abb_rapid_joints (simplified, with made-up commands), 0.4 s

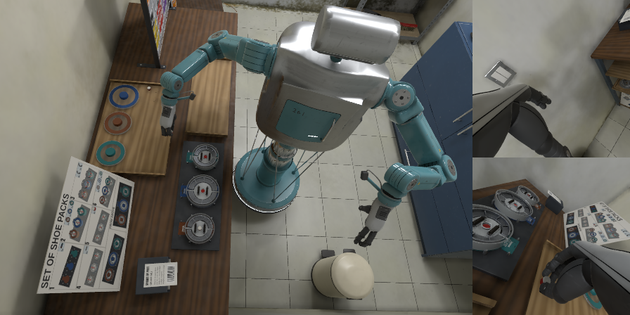R joints -48 32 51 116 69 -56 -24, 220 -529 88, 1 0 -100, 100 -2 1, 8, tips 15 36 124, 24 60 125, 6 57 125. L joints 49 53 -35 129 47 -97 51, 445 251 270, 0 0 -100, -100 0 0, 96, tips 15 12 123, 21 -106 124, 4 -106 125. Torso joints 410. Base. Camera 766 -179 1176, -43 -3 -90, -27 96 9
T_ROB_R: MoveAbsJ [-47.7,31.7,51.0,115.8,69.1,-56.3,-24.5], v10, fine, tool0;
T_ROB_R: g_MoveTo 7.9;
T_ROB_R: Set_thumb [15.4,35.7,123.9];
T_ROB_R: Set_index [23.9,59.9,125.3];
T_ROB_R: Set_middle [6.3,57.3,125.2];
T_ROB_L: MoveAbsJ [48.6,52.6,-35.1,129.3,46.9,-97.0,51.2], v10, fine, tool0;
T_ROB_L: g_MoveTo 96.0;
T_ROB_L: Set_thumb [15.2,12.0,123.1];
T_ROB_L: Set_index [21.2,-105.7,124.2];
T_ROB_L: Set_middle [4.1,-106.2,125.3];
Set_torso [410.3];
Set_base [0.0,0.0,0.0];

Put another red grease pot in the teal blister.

T_ROB_R: MoveAbsJ [-43.6,30.9,36.2,127.9,55.9,-56.8,-16.6], v300, fine, tool0;
T_ROB_R: g_MoveTo 0.0;
T_ROB_R: Set_thumb [16.2,44.4,121.1];
T_ROB_R: Set_index [23.0,55.4,124.0];
T_ROB_R: Set_middle [6.1,52.8,123.2];
T_ROB_L: MoveAbsJ [48.5,52.7,-35.1,129.3,47.0,-96.9,51.2], v10, fine, tool0;
Set_base [0.2,0.2,0.0];
